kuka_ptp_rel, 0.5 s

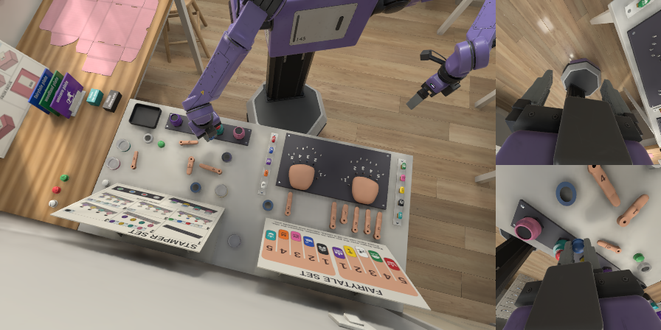R joints 145 -9 -39 120 -152 52 76, 386 -429 77, 0 1 -100, 47 -88 -1, 22. L joints 155 72 37 124 74 108 -148, 400 308 165, 0 0 -100, 40 -92 0, 94. Torso joints 649. Base. Camera 793 -324 984, -29 2 -96, 14 99 -3

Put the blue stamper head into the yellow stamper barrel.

R: PTP_REL {A1 -2.22, A2 0.71, A3 -10.46, A4 4.59, A5 5.77, A6 1.95, A7 -3.46}
R: GRIP(0.3)
L: PTP_REL {A1 -0.13, A2 -0.12, A3 0.03, A4 -0.14, A5 0.09, A6 -0.10, A7 -0.02}
